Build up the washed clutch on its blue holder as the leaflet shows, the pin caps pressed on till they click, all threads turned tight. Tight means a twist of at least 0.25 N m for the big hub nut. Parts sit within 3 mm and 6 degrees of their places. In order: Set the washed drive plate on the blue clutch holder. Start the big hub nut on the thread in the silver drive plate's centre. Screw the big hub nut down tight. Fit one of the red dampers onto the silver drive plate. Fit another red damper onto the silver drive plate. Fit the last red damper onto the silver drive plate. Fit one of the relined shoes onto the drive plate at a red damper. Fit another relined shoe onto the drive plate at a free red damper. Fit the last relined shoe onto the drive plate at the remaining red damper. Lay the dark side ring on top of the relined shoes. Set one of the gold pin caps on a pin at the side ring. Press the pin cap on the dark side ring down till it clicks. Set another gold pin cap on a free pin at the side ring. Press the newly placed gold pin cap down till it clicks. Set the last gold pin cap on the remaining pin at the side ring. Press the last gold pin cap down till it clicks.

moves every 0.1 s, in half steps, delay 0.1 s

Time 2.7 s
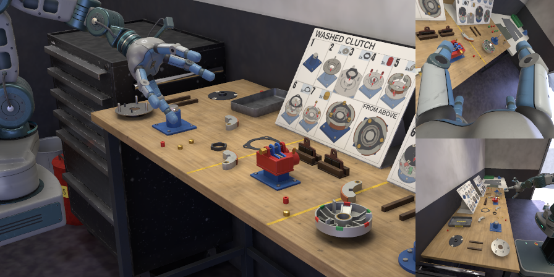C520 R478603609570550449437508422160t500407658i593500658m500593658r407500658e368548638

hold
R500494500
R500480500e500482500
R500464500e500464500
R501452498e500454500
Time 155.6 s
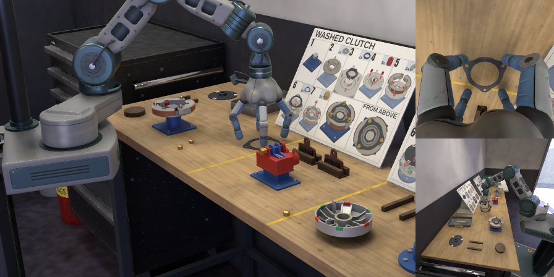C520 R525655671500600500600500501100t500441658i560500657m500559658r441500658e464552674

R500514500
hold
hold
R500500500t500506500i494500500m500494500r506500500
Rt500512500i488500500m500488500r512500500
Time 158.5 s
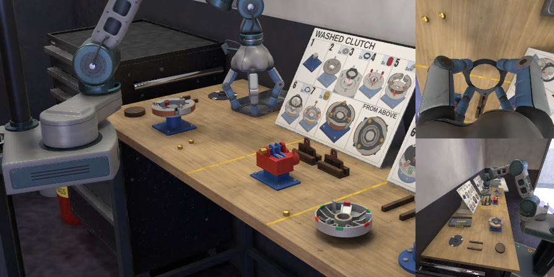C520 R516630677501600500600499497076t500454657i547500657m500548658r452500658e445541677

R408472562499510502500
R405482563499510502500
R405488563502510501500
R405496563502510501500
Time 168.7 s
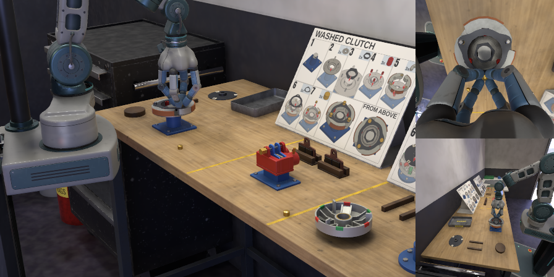C520 R470638700500600500597500476011t500485657i515500657m500515657r485500657e410535682

hold
hold
Rt500499500i501500500r499500500
R500492500t500499500m500501500
R500484500t500504500i496500500m500496500r504500500
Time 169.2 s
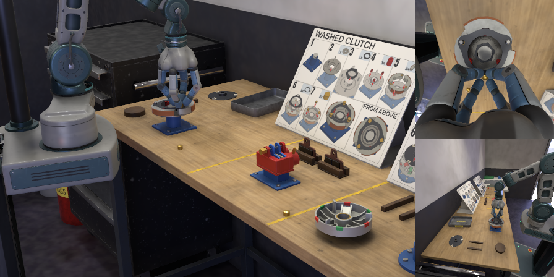C520 R470638700500600500597500476015t500483657i517500657m500517657r483500657e410535682

R500486500
Rt500505500
Rt500505500i496500500m500496500r504500500
Rt500505500i496500500m500496500r504500500
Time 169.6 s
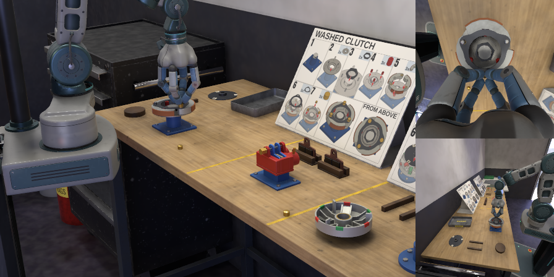C520 R470636700500600500597500476008t500487657i514500657m500514657r487500657e409535682

Rt500505500i496500500m500496500r504500500
Rt500506500i495500500m500495500r505500500
Rt500505499i494500500m500494500r506500500
Rt500505498i496500498m500496498r504500498
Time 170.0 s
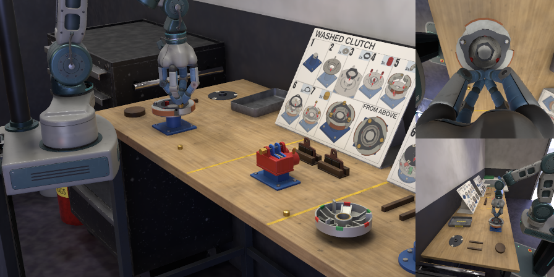C520 R470636700500600500597500476003t500490660i512500659m500512659r488500659e409535682

R500506500t500508496i491500496m500492496r509500496
R500514500
R500518500i491500496m500492496r509500496
R500520500t500507497
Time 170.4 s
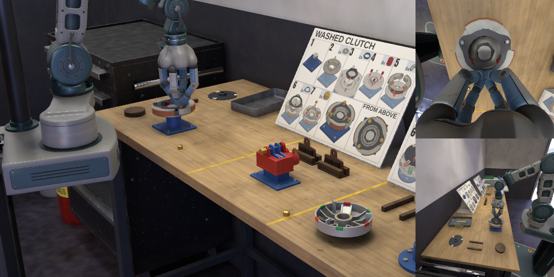C520 R470637700500600500597500476000t500491659i511500659m500510658r489500659e410535682

R500526500
R500530500
hold
hold
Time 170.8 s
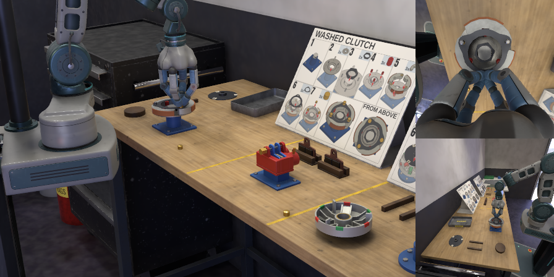C520 R470637700501600501597499476000t500492659i511500659m500510658r490500659e410535682

R500518500
R500508500
R500500500
R500494500t500506497i494500497m500494497r506500497
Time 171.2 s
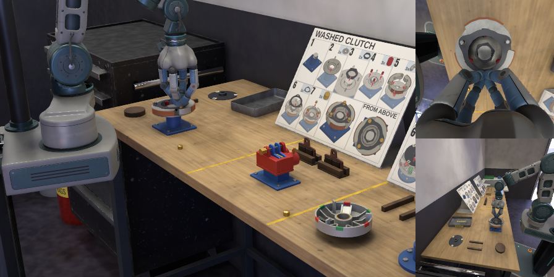C520 R470637700500600500597500476001t500491659i511500659m500511658r489500659e410535682

Rt500502498i496500498m500497499r504500498
Rt500495499i503500499m500505500r497500499
Rt500490498i508500498m500509499r492500498
Rm500507499
